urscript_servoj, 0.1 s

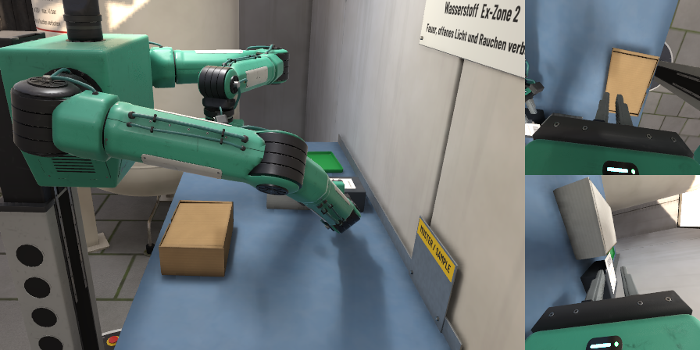R joints 81 2 -130 61 -133 -45 132, 634 186 106, -5 99 -14, 2 14 99, 30. L joints 90 16 -87 129 91 -92 22, 340 -8 249, 0 -1 -100, -100 2 0, 12. Torso joints 682. Base. Camera 445 -949 647, 0 92 -40, 100 1 2
servoj([1.4182, 0.0435, -2.2633, 1.0585, -2.3198, -0.7795, 2.3022]) # right
rq_move(185) # right
servoj([1.5706, 0.2850, -1.5196, 2.2505, 1.5966, -1.5982, 0.3787]) # left
rq_move(226) # left
set_torso([0.682])
set_base([0.000, 0.000, 0.0000])

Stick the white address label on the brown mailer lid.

servoj([1.3743, -0.0320, -2.2701, 0.9570, -2.3210, -0.7911, 2.3155]) # right
set_base([0.000, 0.000, -0.0001])
